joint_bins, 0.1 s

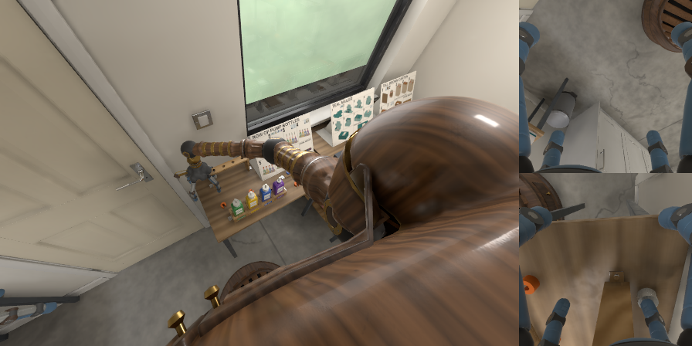R joints 25 55 -88 69 63 -81 100, 707 -71 845, -11 6 -99, 57 -81 -11, 169, tips 0 -95 179, 94 0 179, 0 94 179, -94 0 179. L joints -75 -66 103 137 82 -115 117, 366 516 1193, 0 0 -100, 0 -100 0, 195, tips 0 110 179, 110 0 179, 0 -110 179, -110 0 179. Torso joints 499. Base. Head -35 55. Camera 95 -38 1733, 47 -33 -82, -57 -82 0

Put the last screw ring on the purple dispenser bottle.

124 130 126 125 132 129 131 220 128 128 128 128 128 128 128 128 128 128 128 128 128 128 128 128 128 128 128 255 128 128 128 128 128 128 128 128 128 128 128 128 127 128 128 128 128 128
